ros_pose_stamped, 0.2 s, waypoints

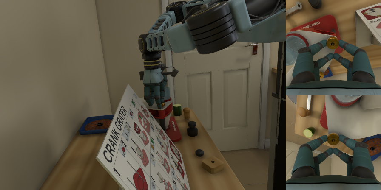R 444 -168 156, 0 0 -100, 90 44 0, 23, tips 19 -20 130, 19 20 131, -19 5 127, -19 -7 127. L 455 30 156, 0 0 -100, 31 95 0, 23, tips 19 18 131, 19 -22 131, -19 -6 127, -19 6 126. Base. Camera 481 814 414, 2 -96 -27, -99 0 -10
right_pose: {position: {x: 0.4442, y: -0.1681, z: 0.1560}, orientation: {x: -0.530, y: -0.848, z: 0.001, w: 0.001}}
right_gripper: {position: 0.0232}
right_thumb: {thumb_x: 0.0186, thumb_y: -0.0199, thumb_z: 0.1304}
right_index: {index_x: 0.0186, index_y: 0.0195, index_z: 0.1313}
right_middle: {middle_x: -0.0186, middle_y: 0.0051, middle_z: 0.1266}
right_ring: {ring_x: -0.0186, ring_y: -0.0070, ring_z: 0.1266}
left_pose: {position: {x: 0.4555, y: 0.0301, z: 0.1556}, orientation: {x: -0.157, y: -0.988, z: 0.002, w: 0.001}}
left_gripper: {position: 0.0232}
left_thumb: {thumb_x: 0.0187, thumb_y: 0.0179, thumb_z: 0.1307}
left_index: {index_x: 0.0186, index_y: -0.0215, index_z: 0.1313}
left_middle: {middle_x: -0.0186, middle_y: -0.0061, middle_z: 0.1266}
left_ring: {ring_x: -0.0186, ring_y: 0.0063, ring_z: 0.1263}
base: {forward: 0.0000, left: 0.0000, turn_left: 0.000}

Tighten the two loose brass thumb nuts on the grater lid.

right_pose: {position: {x: 0.4311, y: -0.1705, z: 0.1562}, orientation: {x: -0.792, y: -0.611, z: 0.003, w: 0.001}}
right_gripper: {position: 0.0086}
right_thumb: {thumb_x: 0.0185, thumb_y: -0.0074, thumb_z: 0.1265}
right_index: {index_x: 0.0186, index_y: -0.0023, index_z: 0.1223}
right_middle: {middle_x: -0.0186, middle_y: -0.0016, middle_z: 0.1236}
right_ring: {ring_x: -0.0186, ring_y: -0.0010, ring_z: 0.1238}
left_pose: {position: {x: 0.4473, y: 0.0199, z: 0.1559}, orientation: {x: -0.486, y: -0.874, z: 0.001, w: 0.000}}
left_gripper: {position: 0.0082}
left_thumb: {thumb_x: 0.0187, thumb_y: 0.0041, thumb_z: 0.1257}
left_index: {index_x: 0.0186, index_y: 0.0013, index_z: 0.1223}
left_middle: {middle_x: -0.0186, middle_y: -0.0003, middle_z: 0.1238}
left_ring: {ring_x: -0.0186, ring_y: 0.0006, ring_z: 0.1235}
base: {forward: -0.0001, left: -0.0001, turn_left: 0.000}
